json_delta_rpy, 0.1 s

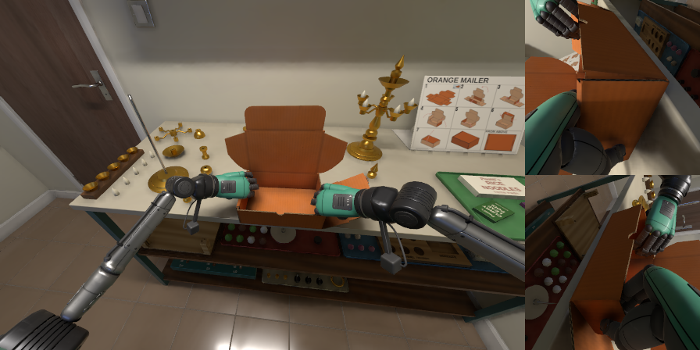R 484 -118 878, 58 -6 -81, 10 100 0, 0, tips 16 39 123, 21 51 125, 3 50 125, -12 50 121, -27 49 109. L 557 117 852, 70 -11 -70, 2 99 -14, 4, tips 17 -38 123, 21 -57 125, 4 -58 123, -12 -59 122, -28 -61 109. Base. Head 7 33. Camera 150 10 1287, 74 10 -66, 11 -99 -2

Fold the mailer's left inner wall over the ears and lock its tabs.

{"right": {"position": {"x": -0.3, "y": 2.4, "z": 0.2}, "rotation": {"roll": -0.1, "pitch": -0.1, "yaw": 3.8}}, "left": {"grip": 0.00}}
